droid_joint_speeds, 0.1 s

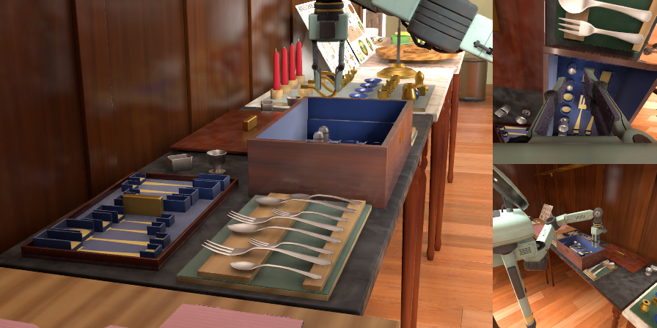R joints -56 110 74 97 68 102 32, 709 32 934, 0 0 -100, -98 -22 0, 30. Torso joints 543. Base. Camera 279 1524 1197, 37 -88 -28, -92 -38 -2

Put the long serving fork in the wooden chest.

[0.01, 0.30, -0.03, 0.04, -0.31, -0.07, -1.34, 0.75, 0.000, 0.000, 0.000, 0.00]
